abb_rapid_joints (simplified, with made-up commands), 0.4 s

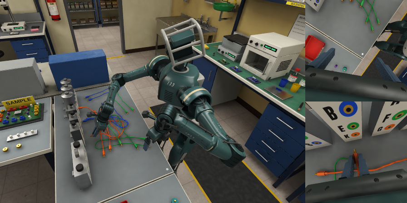R joints 71 20 -84 86 43 -76 69, 582 -50 58, 52 0 -86, 1 -100 1, 13. L joints 81 83 -50 122 114 -103 -24, 332 316 292, 9 -24 -97, -93 -36 1, 110. Torso joints 456. Base. Camera 573 781 940, -34 -71 -62, -91 41 3
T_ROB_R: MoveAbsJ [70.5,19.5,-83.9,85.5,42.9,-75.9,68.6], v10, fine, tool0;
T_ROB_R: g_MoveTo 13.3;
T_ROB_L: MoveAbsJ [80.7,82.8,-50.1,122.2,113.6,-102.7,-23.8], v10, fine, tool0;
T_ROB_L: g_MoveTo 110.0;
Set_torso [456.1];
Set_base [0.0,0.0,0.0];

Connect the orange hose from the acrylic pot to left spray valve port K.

T_ROB_R: MoveAbsJ [69.9,18.8,-83.8,82.4,42.7,-74.0,67.3], v40, fine, tool0;
T_ROB_R: g_MoveTo 0.0;
